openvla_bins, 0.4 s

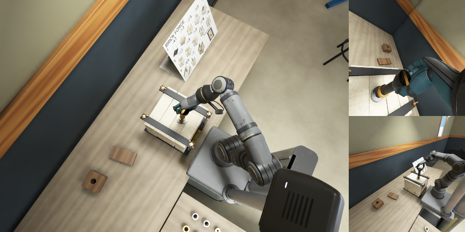R 41 -23 929, -17 30 94, -96 15 -22, 41, tips 13 12 104, 17 65 105, 3 65 106. Base. Camera 1243, 0 -27 -96

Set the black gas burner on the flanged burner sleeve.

126 132 144 128 131 127 82 128 128 128 128 128 128 128 128 128 128 128 128
